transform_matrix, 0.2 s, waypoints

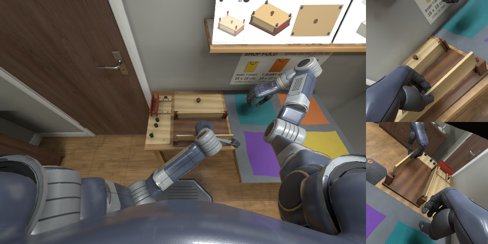R 521 -373 172, -1 1 -100, 1 100 1, 15, tips 15 32 124, 21 62 125, 3 62 125, -13 62 122, -27 64 109. L 369 -114 115, 3 0 -100, -99 15 -2, 0, tips 16 -40 125, 21 -56 126, 5 -54 125, -12 -51 122, -27 -51 109. Base. Head 0 60. Camera 100 -2 725, 50 0 -87, 0 -100 0
right matrix: -1.000 0.005 -0.006 0.521 0.005 1.000 0.005 -0.373 0.006 0.005 -1.000 0.172; gripper: 0.015; thumb: 0.015 0.032 0.124; index: 0.021 0.062 0.125; middle: 0.003 0.062 0.125; ring: -0.013 0.062 0.122; little: -0.027 0.064 0.109
left matrix: -0.150 -0.988 0.025 0.369 -0.989 0.151 0.003 -0.114 -0.006 -0.025 -1.000 0.115; gripper: 0.000; thumb: 0.016 -0.040 0.125; index: 0.021 -0.056 0.126; middle: 0.005 -0.054 0.125; ring: -0.012 -0.051 0.122; little: -0.027 -0.051 0.109
base: 0.000 0.000 0.000
head: 0.002 1.049

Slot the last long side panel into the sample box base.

right ring: -0.013 0.061 0.122
left matrix: -0.151 -0.988 0.025 0.369 -0.989 0.151 0.003 -0.113 -0.007 -0.025 -1.000 0.112; thumb: 0.011 -0.075 0.106; index: 0.019 -0.033 0.115; middle: 0.005 -0.048 0.122; ring: -0.011 -0.045 0.119; little: -0.028 -0.052 0.109
base: 0.000 0.000 0.001
head: 0.000 1.048
